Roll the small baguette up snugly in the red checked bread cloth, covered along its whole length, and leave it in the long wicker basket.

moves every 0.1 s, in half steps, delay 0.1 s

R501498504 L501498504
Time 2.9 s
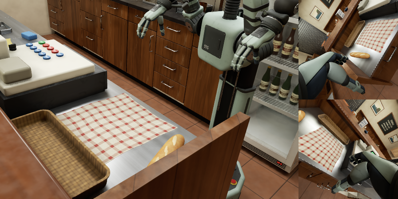C531 R513590527500600500412500452080t513490603i518589604m503590605r489590602e545537604 L585585450499600500588500548081t513510603i518411604m503411605r489410602e603531522

B502503498
B507512493
B513523486
B519534480
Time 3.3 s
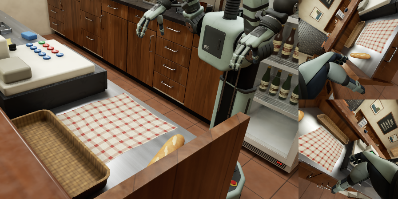C531 R512590526500600500411500454080t513490603i518589604m503590605r489590602e545537602 L583584449499600500588501547081t513510603i518411604m503411605r489410602e602531520

B525542476
B529548472
B531552469
B531553468
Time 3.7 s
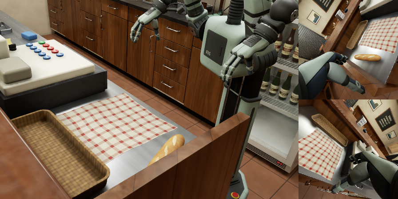C531 R507590512500600500408500460080t513490603i518589604m503590605r489590602e545538587 L573585431499600500591500541081t513510603i518411604m503411605r489410602e596531500

B530550470
R503498505 B527545473
B523539477
B518531481
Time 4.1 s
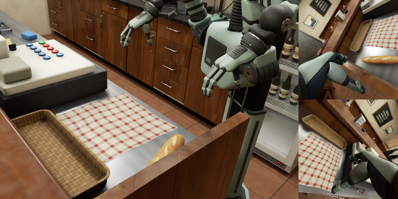C531 R498590495500600501405500469080t513490603i518589604m503590605r489590602e544537568 L555585407500600501595500531081t513510603i518411604m503411605r489410602e587531477

B512521488
B505509495
hold
hold
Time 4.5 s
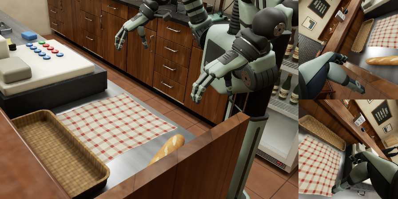C531 R495591489500600501404500472080t513490603i518589604m503590605r489590602e543537560 L549585400500600501596500528081t513510603i518411604m503411605r489410602e582531468

hold
hold
hold
hold
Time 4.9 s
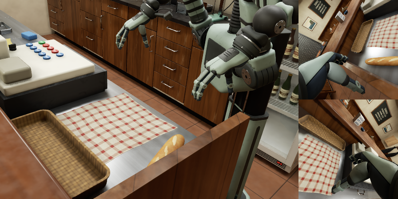C531 R495590491500600500404500472080t513490603i518589604m503590605r489590602e543537559 L549585401499600500596500528081t513510603i518411604m503411605r489410602e582531467

hold
hold
hold
hold
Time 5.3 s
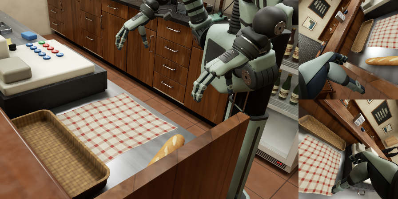C531 R495590490500600500404500472080t513490603i518589604m503590605r489590602e543537559 L549585401499600501596500528081t513510603i518411604m503411605r489410602e582531467

Le513496499
Le532490502
L503498502e541488504
Rt500501500i500499500m500499500r500499500 L504498505e537490503
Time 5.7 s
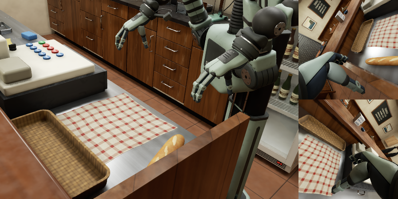C531 R495590490500600500404500472080t513490603i518589604m503590605r489590602e543537559 L549585401499600501596500528081t513510603i518411604m503411605r489410602e586530468

R499508512500498500500t500504501i500496501m500496500r500496500 L495506511e508496506
R495524521500494500500t500507501i500493501m500492500r500492500 L483518518e473506511
R488548535500488500500t500510501i500491501m500490500r500490500 L464534531e438518521
R482566548498482499500t500511500i500489500m500489500r500489500 L450548546e429524534
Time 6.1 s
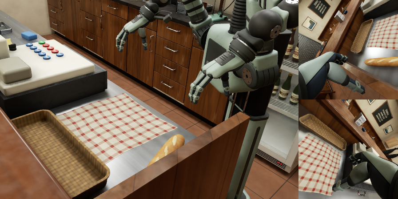C531 R495594493500600501405500469076t513495604i518583605m503584605r490584602e541538562 L547588403499600501596501528081t513510603i518411604m503411605r489410602e588529469

R482578558498478499500t500511500i500489500m500489500r500489500 L441556554e437526539
R484582562498478499500t500511500i500489500m500489500r500489500 L443562556e447526539
R486582560500476500500t500505500i500498500m500498500r500494500 L452568550500496500500e466520535
R485582558500476500500t501517498i500492499m500495499r500495500 L460574541500492500500e486510527
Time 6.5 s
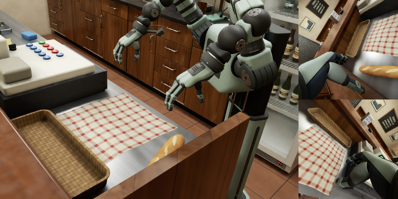C531 R490610504500600500410500456052t513507605i518571606m503572605r490572602e531544577 L534599413500600500596500528081t513510603i518411604m503411605r489410602e574535478

R483582556500478500500t500501500i500498500m500498500r500499500 L473584525500484500500e493504514
R482580555500478500500t500505500i500496500r500498500 L488592514500474500500e490504500
R485566548498482499500t499496500i500501500m500498500 L498598506500468500500e479512495
R490548537497486501500t500498500m500498500 L502598501498466499500e469518489
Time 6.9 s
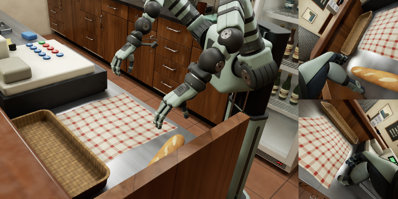C531 R486628516500600501420500441041t513514604i518567605m503569605r490568602e522555592 L527618419500600501592500540081t513510603i518411604m503411605r489410602e571536481

R495528521 L504582501497464501500e471516490
R500510507500498500500 L506562499497462501500e477512494
Ri500499500 L507536497500462500500e488508504
L504516498500464500500e499504509
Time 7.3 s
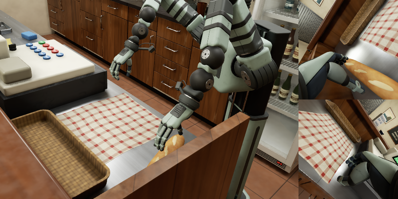C531 R484636522500600500424500435042t513513604i518567605m503567605r490567602e521560599 L527636420499600500577500564081t513510603i518411604m503411605r489410602e566539479

L503502499497464501500e505498511
L503498499498464499500e505496506
L503498499500462500500e504498501
L501500498500462500500e503498495
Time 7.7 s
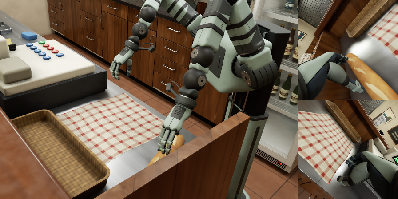C531 R484635522500600500424500436041t513512604i518566605m503567605r490567602e521560599 L527638420500600500554500584081t513510603i518411604m503411605r489410602e567539481

L501500498498464499500e501498488
L503500499497464501500e500498483
L503498499499464502500e497500479
L503498499500464500500e494502474
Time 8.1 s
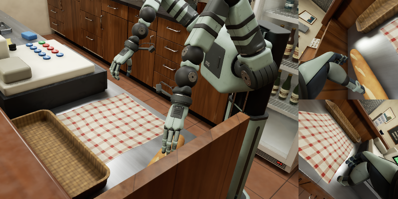C531 R484636522500600500423500436041t513512604i518566605m503567605r490567602e521560599 L527638420499600500527500596081t513510603i518411604m503411605r489410602e568538478

L503500499498462499500
L500500500498462499500e483510489
L500498500500464500500e487508477
L503500499500464500500
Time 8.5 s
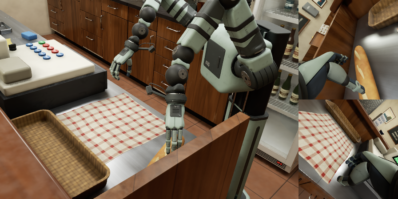C531 R484636522500600500424500436041t513512604i518566605m503567605r490567602e521560599 L527638420500600500498500600081t513510603i518411604m503411605r489410602e566539475

L503500499500464500500
L502498501499464502500
L502498501497464501500
L503500499498464499500
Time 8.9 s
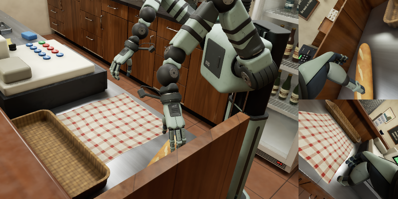C531 R484636521500600500424500436041t513512604i518566605m503567605r490567602e521560599 L527638420499600500470500595081t513510603i518411604m503411605r489410602e563541473

L503500499500464500500
L503500499500464500500
L503498499500464500500
L503500499500464500500
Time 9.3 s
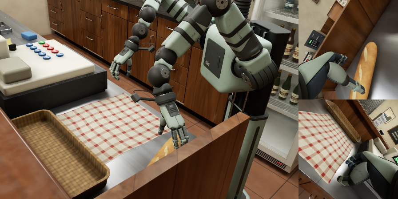C531 R484636521500600500423500436041t513512604i518566605m503567605r490567602e521560599 L527638420500600500445500583081t513510603i518411604m503411605r489410602e559545472

L501500498500464500500
L500500500500464500500
L502498501499464502500
L503498499497466501500
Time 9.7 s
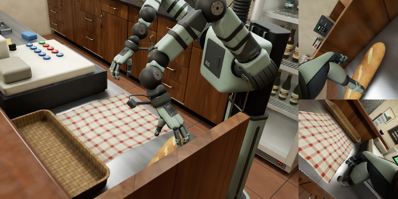C531 R484636522500600500423500436041t513512604i518566605m503567605r490567602e521560599 L527638420500600500424500565081t513510603i518411604m503411605r489410602e555548469

L503500499500474500500
L503500499500482500500
L503500499500490500500
L502498501500496500500
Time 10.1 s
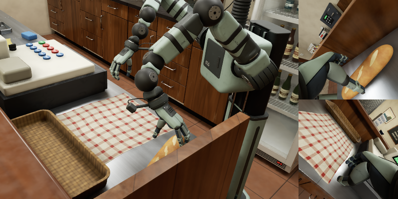C531 R484636521500600500423500436041t513512604i518566605m503567605r490567602e521560599 L527638420500600500413500550081t513510603i518411604m503411605r489410602e553551466

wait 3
L503500499
hold
R503498499 L506500499
hold
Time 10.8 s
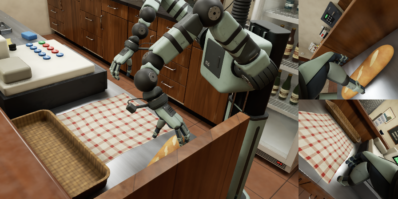C531 R484636522500600500423500436041t513512604i518566605m503567605r490567602e521560599 L527638420500600500413500549081t513510603i518411604m503411605r489410602e553551466

hold
L501516498t500499500i500501500m500501500r500501500
R503498499 L499536497500502500500t500496501i500504501m500504500r500505500
L498554496i500505501m500505500
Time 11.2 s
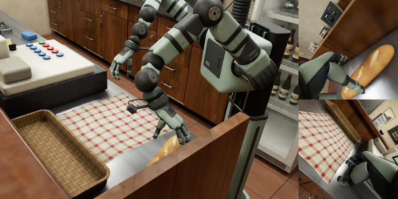C531 R484635522500600500423500436041t513512604i518566605m503567605r490567602e521560599 L527640419500600500413500549081t513510603i518411604m503411605r489410602e552552465

L499560497t500494501i500507501m500505500r500505500
L501552498t500493500i500506500m500505500r500505500
L503536499t500494500i500505500m500505500r500505500
L504518501t500495500i500504500m500505500r500505500
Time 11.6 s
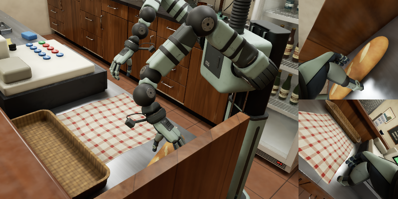C531 R484635521500600500423500436041t513512604i518566605m503567605r490567602e521560599 L526652419501600500413501549073t513503605i518419606m503417605r490417602e548558461

Lt500494500i500505500m500505500r500505500
L502500501500502500500t500494500m500505500r500505500
Lt500494500i500504500m500505500r500505500
Lt500501500i500499500m500505500r500505500
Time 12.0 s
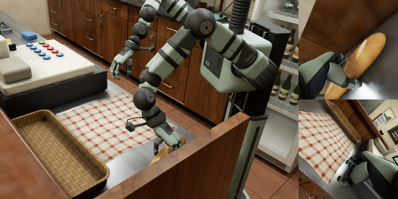C531 R484635521500600500423500436041t513512604i518566605m503567605r490567602e521560599 L527654419500600500413501550061t513497604i518425605m503423605r490423602e547559460

Lm500505500r500505500
Lt500498500i500501500m499500500r499500500
Lt500491500i500504500m500499500r500501500
Lt500485500i500507500m500501500
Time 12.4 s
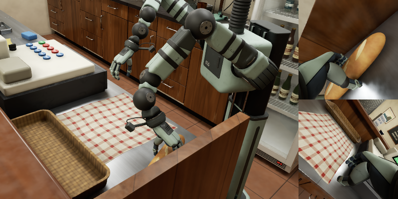C531 R484635521500600500423500436041t513512604i518566605m503567605r490567602e521560599 L526654419500600500413501550061t513499604i518424605m503427605r490427602e547559460

Lt500484500i500507500m501503500
Li500507500m500504499
Li500509500m500505499r500503500
hold
Lt499488499m500505500
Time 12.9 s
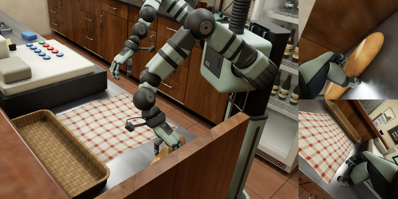C531 R484635521500600500424500436041t513512604i518566605m503567605r490567602e521560599 L526654419500600500413501550054t513493605i518426605m503426605r489426602e547559460

hold
L502496501
hold
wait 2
L502488501
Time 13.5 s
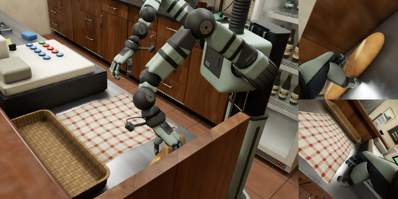C531 R484635521500600500423500436041t513512604i518566605m503567605r490567602e521560599 L526654419500600500413501550054t513493604i518427605m503427605r489426602e547559460

L499476504500504500500
L492466516500516500500
L479460527502530501500
L467466541502546501500
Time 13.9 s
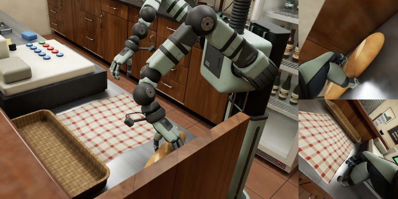C531 R484635521500600500423500436041t513512604i518566605m503567605r490567602e521560599 L525650420500600500416501555054t513493604i518427605m503427605r489426602e549556463

L458476551500556500500
L453488558501560498500
L451496558501562498500e504496529
L451500558500564500500e504496505
